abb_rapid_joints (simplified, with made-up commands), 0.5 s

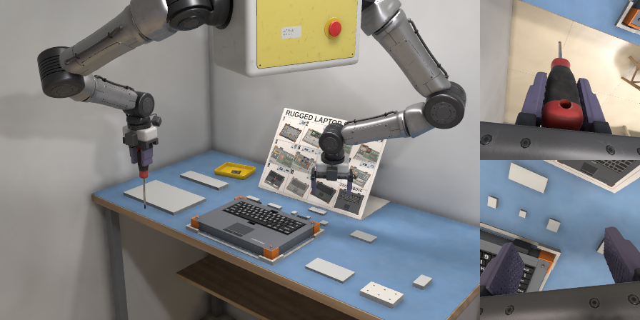R joints -31 34 -25 114 2 -69 77, 171 -281 119, 14 -11 -98, -62 -79 0, 94. L joints 55 41 -95 95 60 -66 -1, 451 218 217, 0 0 -100, -88 -47 0, 31. Torso joints 654. Base. Camera -1173 758 829, 83 -45 -34, -48 -88 -1
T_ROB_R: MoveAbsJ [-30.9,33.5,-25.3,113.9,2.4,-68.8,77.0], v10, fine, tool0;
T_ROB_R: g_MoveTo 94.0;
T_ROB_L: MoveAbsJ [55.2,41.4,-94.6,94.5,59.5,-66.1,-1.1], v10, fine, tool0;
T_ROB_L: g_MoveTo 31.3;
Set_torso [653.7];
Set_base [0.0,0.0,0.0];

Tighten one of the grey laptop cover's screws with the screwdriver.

T_ROB_R: MoveAbsJ [-30.7,33.4,-25.3,113.8,2.3,-68.8,76.9], v400, fine, tool0;
T_ROB_L: MoveAbsJ [55.3,41.4,-94.6,94.5,59.6,-66.1,-1.3], v300, fine, tool0;
T_ROB_L: g_MoveTo 22.2;
Set_base [-116.1,-42.4,-8.6];
